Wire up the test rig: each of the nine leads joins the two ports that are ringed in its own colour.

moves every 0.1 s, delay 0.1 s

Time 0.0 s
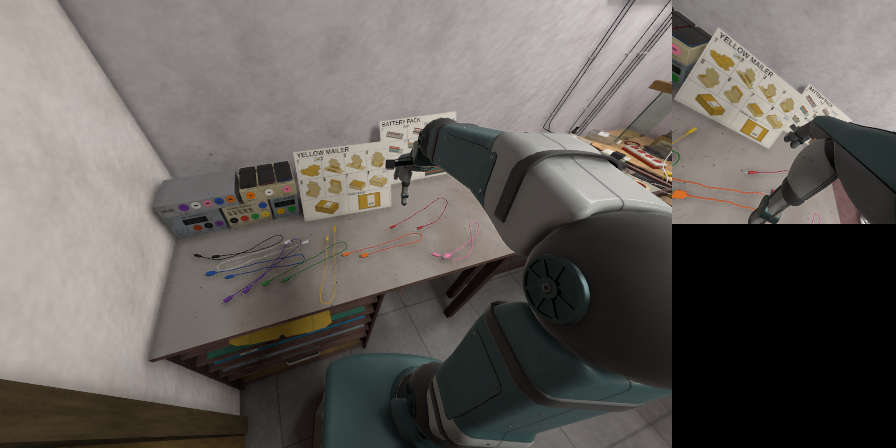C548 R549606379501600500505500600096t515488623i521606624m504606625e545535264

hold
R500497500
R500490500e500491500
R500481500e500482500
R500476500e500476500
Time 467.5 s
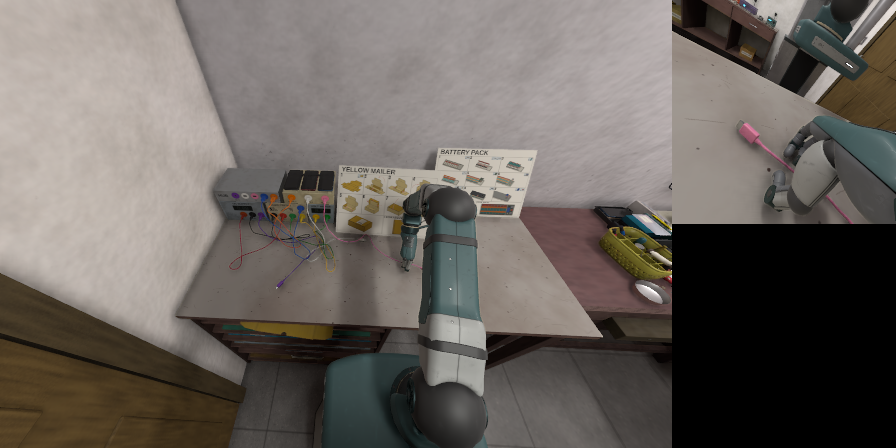C548 R572693369516598493460500408013t517527606i517567608m507544573e559584333

hold
R500495500
R500485500
R500476500
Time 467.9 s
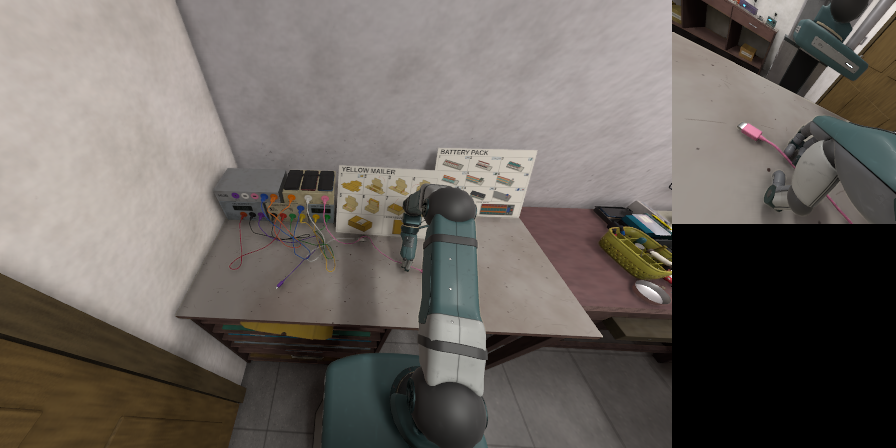C548 R572692368516598493460500408014t518526606i517568608m507544574e559584333

R500472499
R500477500
R500487500
hold
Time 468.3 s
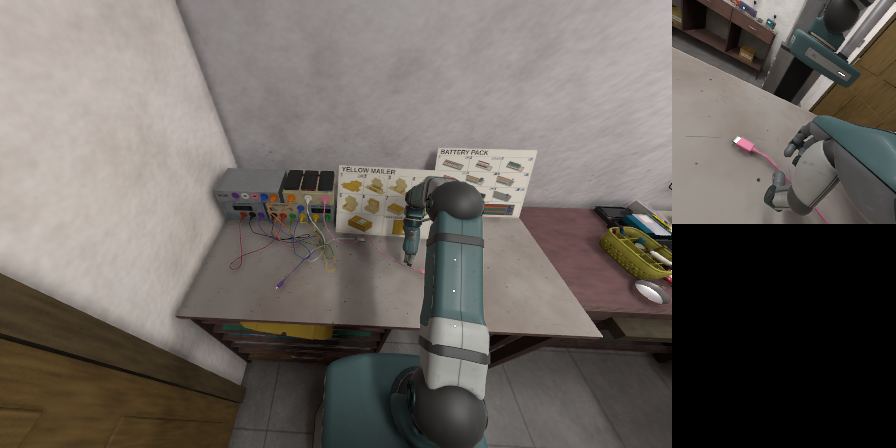C548 R572683368516599493460500408014t518526606i517567608m507544574e559578330

hold
R500500500500500500500
R500500500501501499500t500499500i500501500
R501499499502504496500
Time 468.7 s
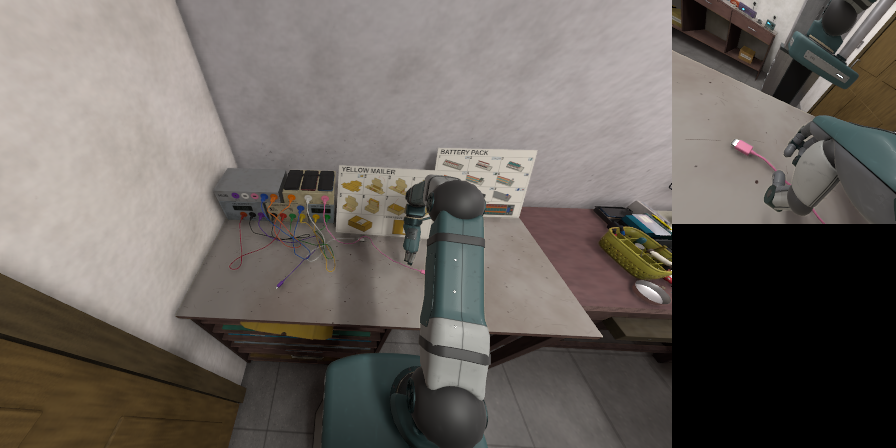C548 R572681368516598493460500409014t518526606i517568608m507544574e559577330

R502498498504510492500
R503497496507517487500
R503496495510522484500
R504495495512526483500
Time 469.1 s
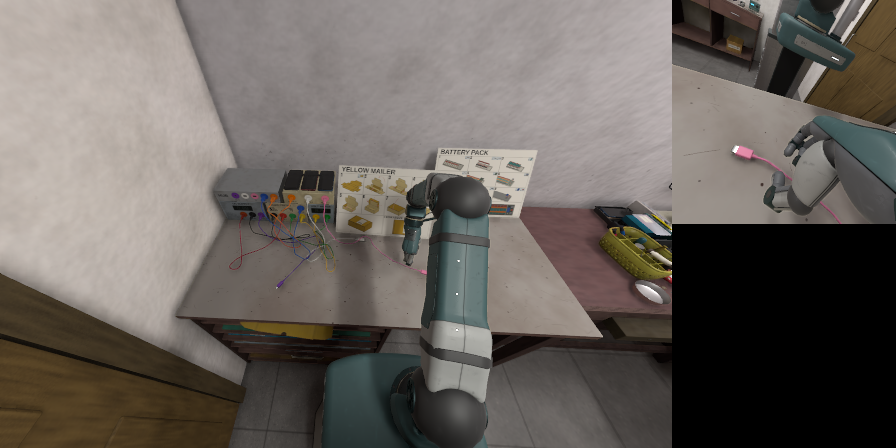C548 R574680367528596496446513417015t518526606i517568608m507544574e558574327

R505495496512528484500
R505496496512529485500
R505496496513529487500
R505496497513530488500
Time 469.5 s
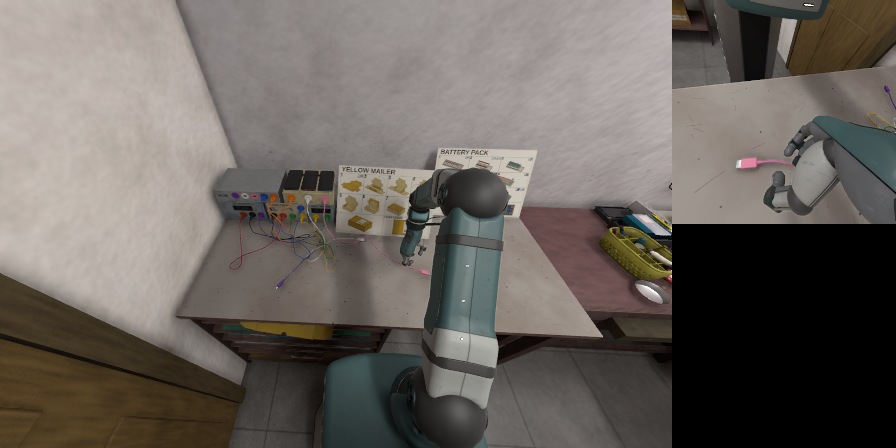C548 R576678366548587497425540448015t518526606i517568608m507544574e558565321

R505496497513530490500
R505497498513531491500
R506497498514531492500
R506498498515531494500
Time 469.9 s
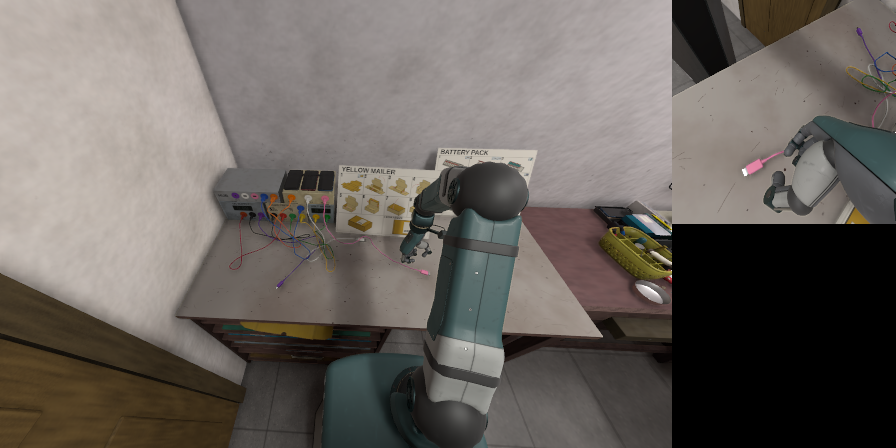C548 R578677365558581489418557492015t518526606i517568608m507544574e557558314

R505499499515531495500
R504499499515531497500
R505500500515531498500
R506501499516531500500
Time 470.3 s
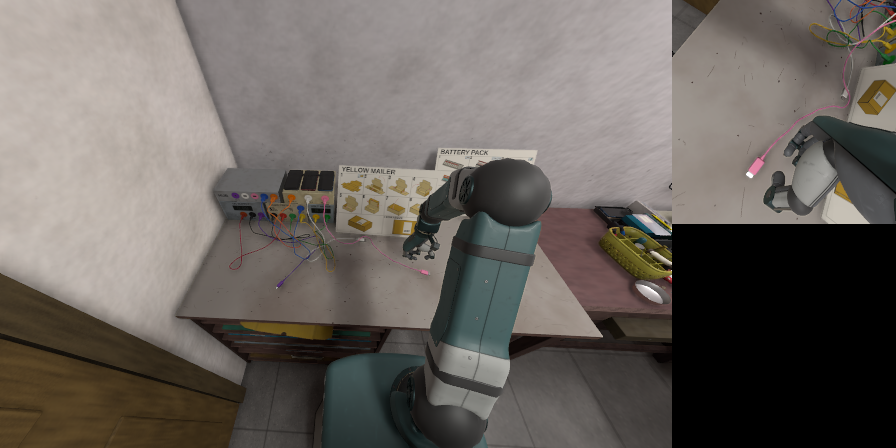C548 R580676364557580482427559533015t518526606i517568608m507544574e558553308

R506503498516531501500
R505503497517530502500
R506504496517530503500
R507506495517530504500
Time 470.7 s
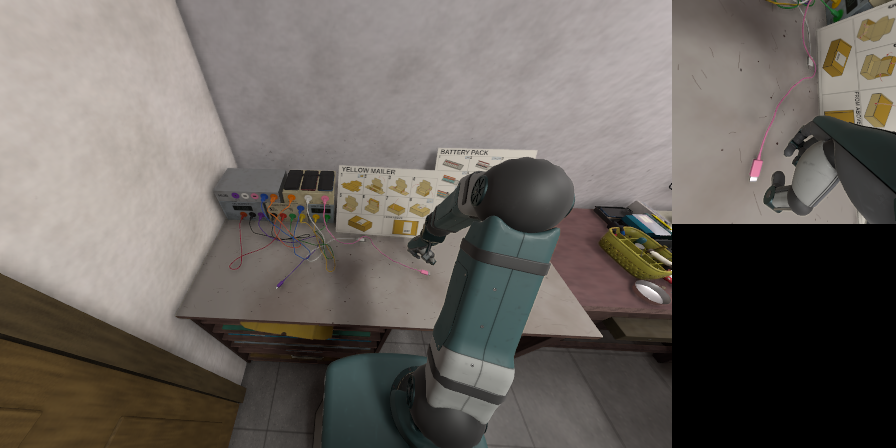C548 R582677363545586478454544577015t518526606i517568608m507544574e559549303

R507507495518530506500
R508507494518529507500
R508508493518528507500
R508509493518526508500
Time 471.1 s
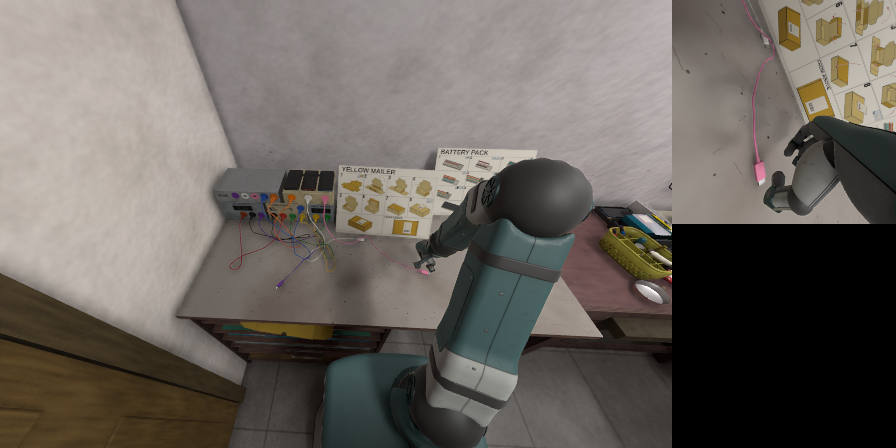C548 R585681361529594484489520597015t518526606i517568608m507544574e560548300

R507508493516522507500
R505506495511516505500
R503504497507509503500
hold
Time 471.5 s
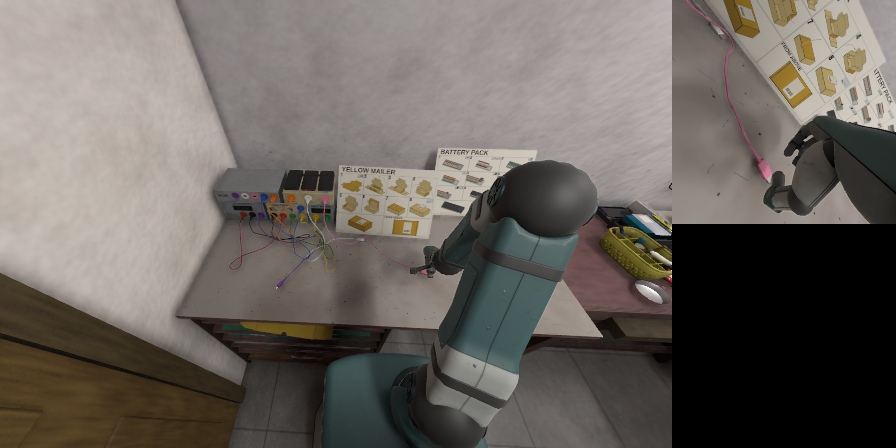C548 R586684359518598497516500599015t518526606i517568608m507544574e563549301

hold
R501500500500500500500
hold
R499503500
R496510500500499500500
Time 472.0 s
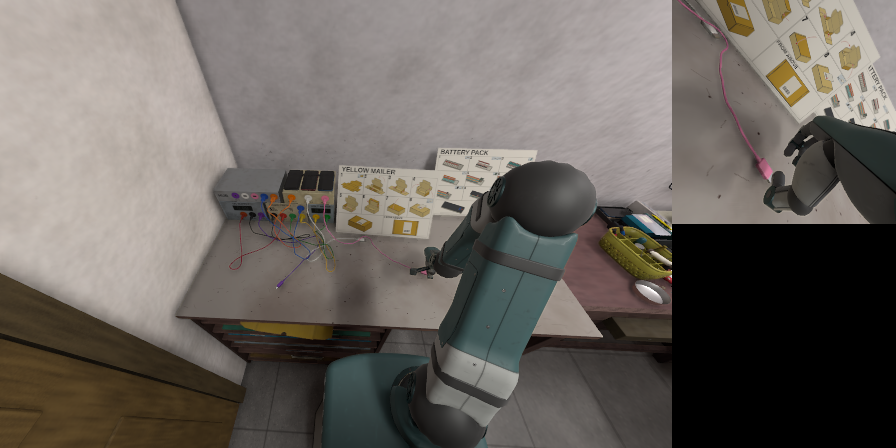C548 R587684359517598498518499598015t518526606i517568608m507544574e564550302

R494517501499498500500
R496521501
R499518500500500500500t500505500i500495500
R500511499
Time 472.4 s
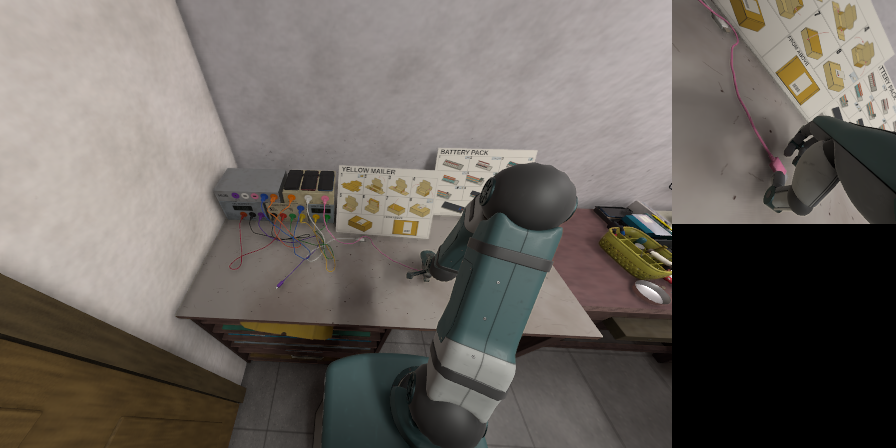C548 R585691359517598498516500599015t518526606i517568608m507544574e565554307

R501504500i501495500
R501501500i501495500
Rt500501500i501495500
Rt500502500i500495500
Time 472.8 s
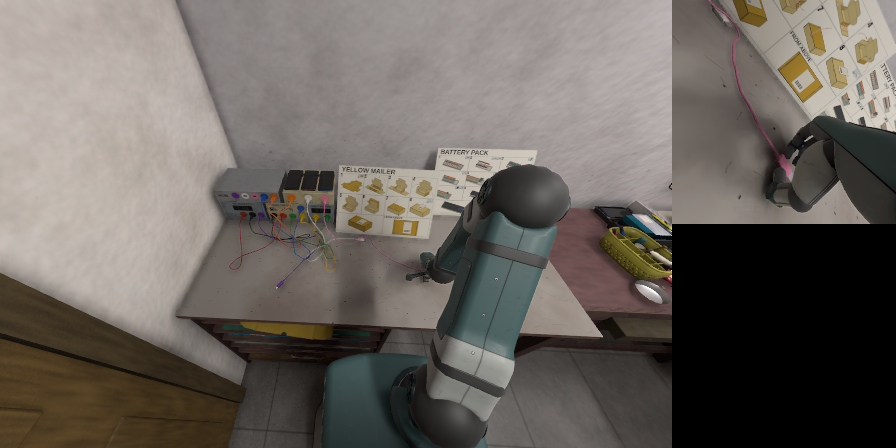C548 R586693359517598498517499599007t518531606i518562608m507544574e566556309

Ri499500500
R500501499t500501499i500499499
Rt501503498i501497498m500500497
Rt501504497i501494497
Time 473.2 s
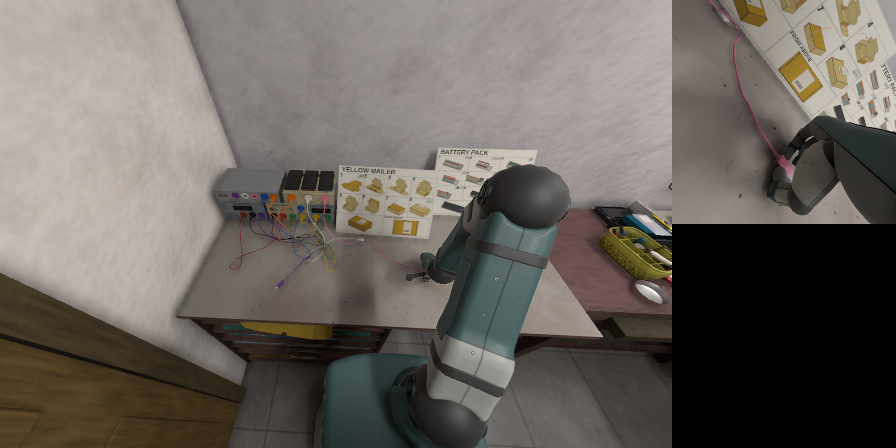C548 R586693359517598498517499599006t517531607i518561607m507544574e566556309

Ri501495498m500500497
R500500500500498498500i501494499m500500497
R500499500500493495500t500503499i501495499m500500497
R499499500500487490500m500500497
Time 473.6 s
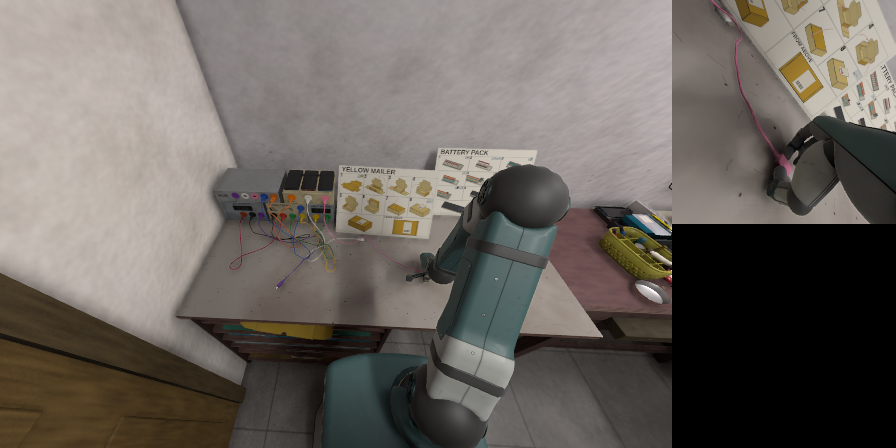C548 R586693359519598499515499599004t518532606i519560607m507544570e566556309

R499499500500481484500t499502499i500496499m500500497
R499500500502478480500t499501499i500497499m500500497
R499500500504478478500
R499500499506480477500t500500499
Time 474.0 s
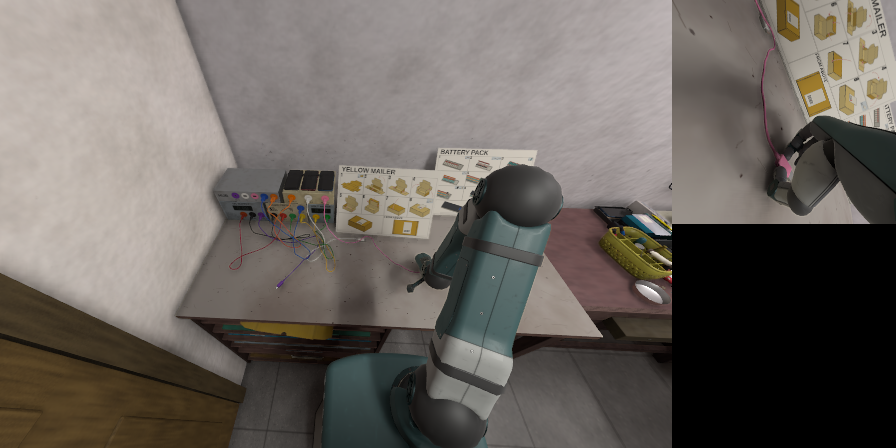C548 R586692359541591508488497599004t518532606i518560608m507544566e566557310

R499500500508481476500i500498499m500500501
R499500500509484477500
R499501499508488481500
R500501499506493488500
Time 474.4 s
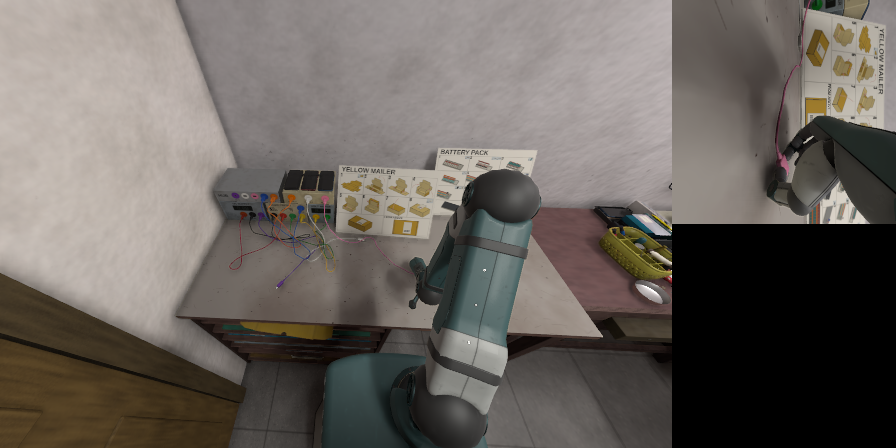C548 R586691360563572529463495593005t518532606i518560608m507544567e566562316

R500500499503497494500t500502499i501497498
R500500500
hold
Ri500497499
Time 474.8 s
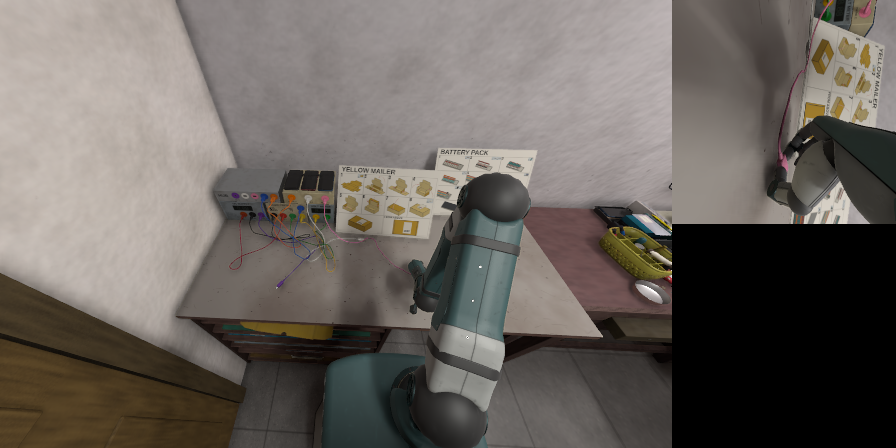C548 R587691360567566534458495591005t518532606i519560607m507544567e567567320

Rt500501500i500498500
Rt500499500i500499500
Rt500498501i500502500
Rt500496501i500503499
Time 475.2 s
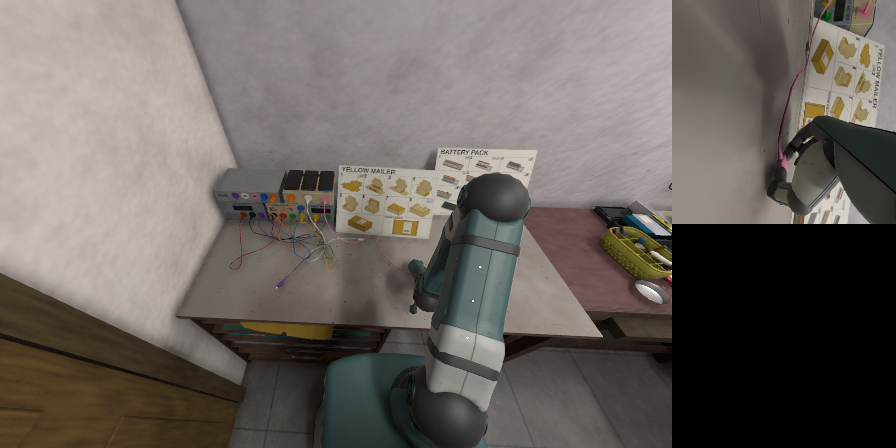C548 R586691360567566534458495591005t518532606i518560608m507544567e567567320

Rt500497500
R500500500t500498500
hold
R500499500
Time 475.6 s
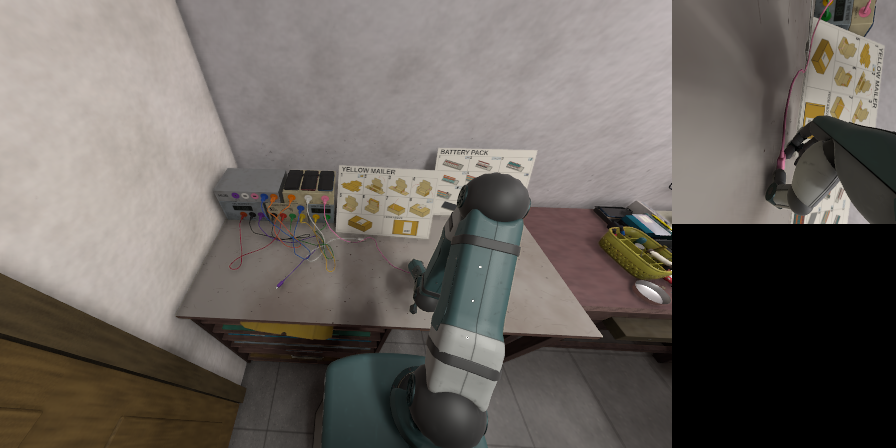C548 R587691360567566534458495591009t517529606i518563607m507544567e567567320

Rt500500499
R500499500t500501500m500500502
Ri500501501m500500504
R500500500m500500505
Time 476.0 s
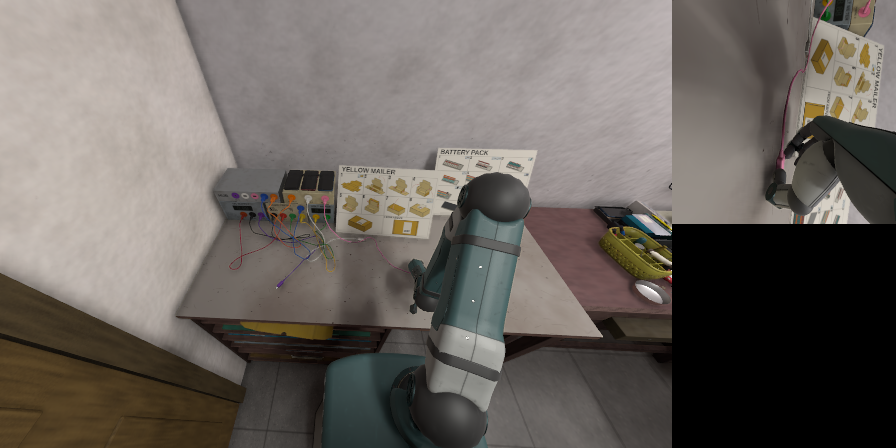C548 R587691360567566534458495591009t518529606i518563607m507544568e567566320

R500501499t500505500i500496501m499500506
R501503500i500495500
R501503500i500495500m500500502
Rt501502499i501497498
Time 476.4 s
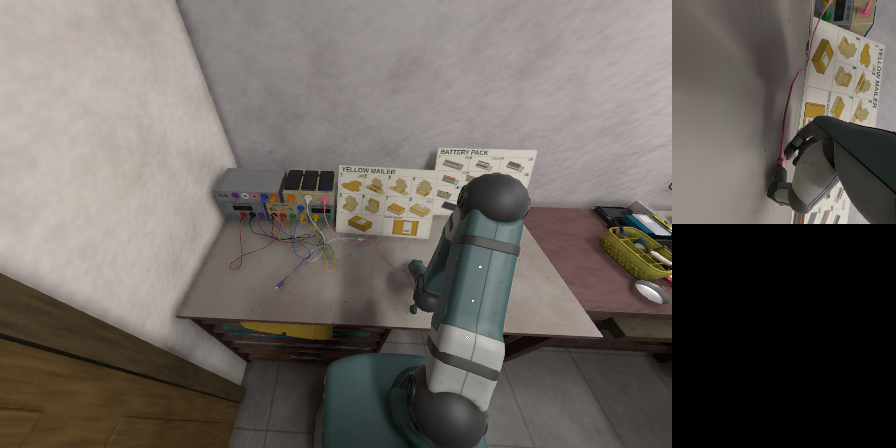C548 R587691360567566534458495591005t517532607i518561608m506543574e567567320

R501502500t502509495i502491494m500500498
Rt503515491i503485490m500500497
R501501501t503518490i503484490m500500497
Ri502483491m500500497
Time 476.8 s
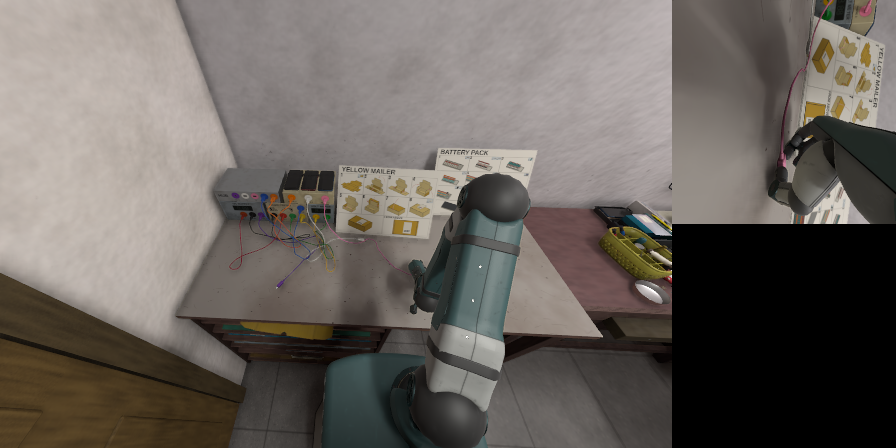C548 R587691360567565534459495591004t517533606i521560607m506544572e567567320

Rt503518490m500500497
Rm500500497
Rm500500497
R500498500
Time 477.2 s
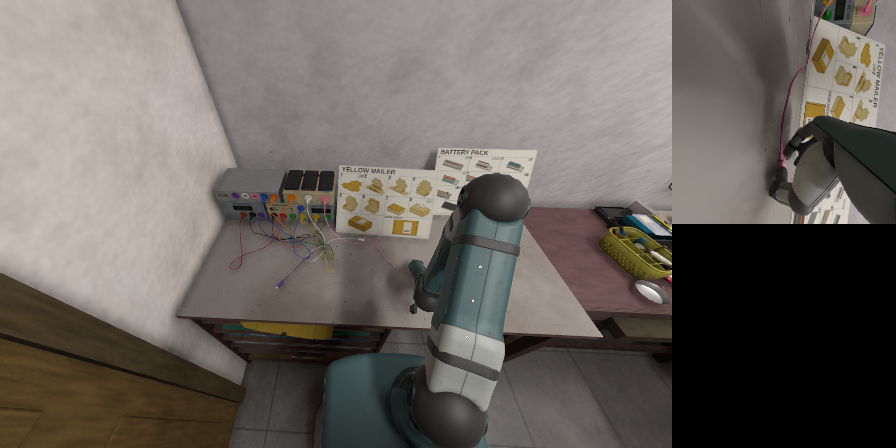C548 R587691360567566534459495591004t516533606i519560607m506544568e567567320

R498490502499500501500t504517490i502484491m500500497
R490480507497498503500t504516491i502486492m500500497
R476472517493495506500t503512493i501490494m500500497
R462471526489493508500t501508496i500494497m500500497
